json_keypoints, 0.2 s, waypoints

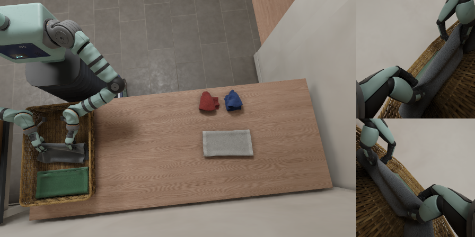R 524 -69 72, 46 12 -88, 85 22 47, 5, tips 13 32 104, 17 49 105, 4 49 104. L 527 90 71, 47 -10 -88, -86 19 -48, 5, tips 17 -31 104, 17 -49 104, 3 -49 103. Base. Camera 649 694 1186, -20 1 -98, 10 100 -1
{"right": {"points": [469.2, -82.7, 177.6, 513.6, -71.3, 66.0, 534.8, -66.0, 77.8], "thumb": [13.5, 31.5, 103.6], "index": [17.2, 48.7, 104.5], "middle": [4.1, 49.1, 104.0]}, "left": {"points": [470.8, 102.3, 176.4, 515.9, 92.4, 64.9, 537.7, 87.6, 77.1], "thumb": [16.8, -30.8, 103.5], "index": [17.4, -48.9, 104.2], "middle": [3.1, -48.7, 103.3]}, "base": [0.0, 0.0, 0.000]}

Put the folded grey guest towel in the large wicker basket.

{"right": {"points": [463.5, -79.9, 169.5, 507.2, -69.9, 57.7, 524.6, -66.0, 66.6], "thumb": [14.1, 44.3, 98.9], "index": [17.0, 39.8, 101.4], "middle": [3.3, 47.0, 103.2]}, "left": {"points": [466.2, 102.5, 168.7, 509.6, 93.0, 56.8, 527.1, 89.0, 65.6], "thumb": [15.0, -44.2, 98.3], "index": [17.1, -41.0, 101.5], "middle": [3.3, -47.1, 102.7]}, "base": [0.0, -0.1, 0.000]}
